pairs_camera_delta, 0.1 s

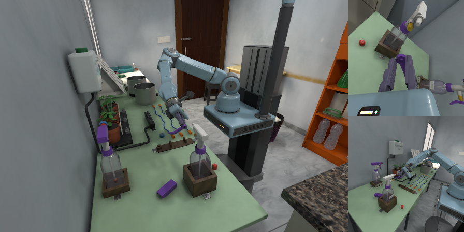R 31 28 655, 30 71 -63, -50 -44 -74, 20. Camera 523, -4 -89 -45

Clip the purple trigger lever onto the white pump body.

position x=+5 y=-9 z=-13 rotation rx=-0.6 ry=+16.3 rz=-17.8 grip=-19
